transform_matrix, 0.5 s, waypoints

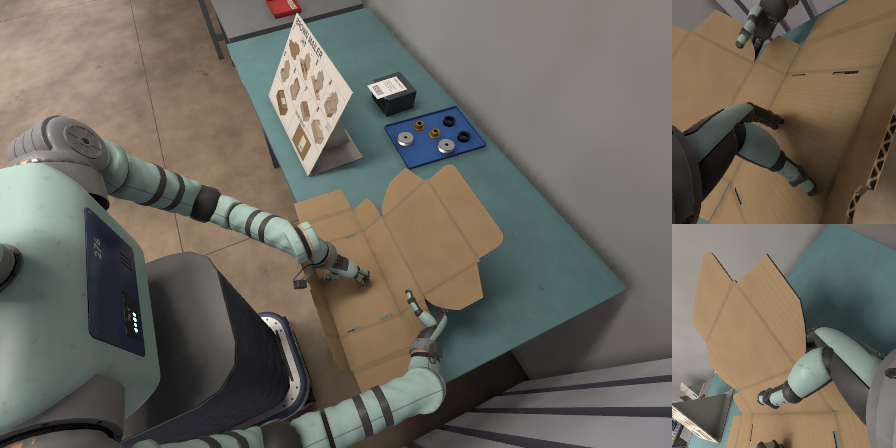R 576 -120 870, 6 100 4, 90 -4 -44, 61, tips 13 3 104, 18 76 105, 4 76 105. L 437 0 796, -3 2 -100, -88 47 3, 81, tips 12 11 103, 18 -89 104, 3 -91 105. Base. Camera 323 -265 1589, 17 47 -87, 92 -39 -3
right matrix: 0.439 0.896 0.059 0.576 -0.062 -0.036 0.997 -0.120 0.896 -0.442 0.040 0.870; gripper: 0.061; thumb: 0.013 0.003 0.104; index: 0.018 0.076 0.105; middle: 0.004 0.076 0.105
left matrix: -0.475 -0.880 -0.027 0.437 -0.880 0.474 0.021 0.000 -0.006 0.034 -0.999 0.796; gripper: 0.081; thumb: 0.012 0.011 0.103; index: 0.018 -0.089 0.104; middle: 0.003 -0.091 0.105
base: 0.000 0.000 0.000

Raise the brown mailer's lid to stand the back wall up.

right matrix: 0.161 0.986 0.050 0.531 0.148 -0.075 0.986 -0.116 0.976 -0.151 -0.158 0.886; gripper: 0.059; index: 0.018 0.073 0.106
left matrix: -0.481 -0.874 -0.062 0.435 -0.876 0.480 0.034 0.000 0.000 0.070 -0.998 0.788; thumb: 0.013 0.010 0.103; middle: 0.007 -0.083 0.108
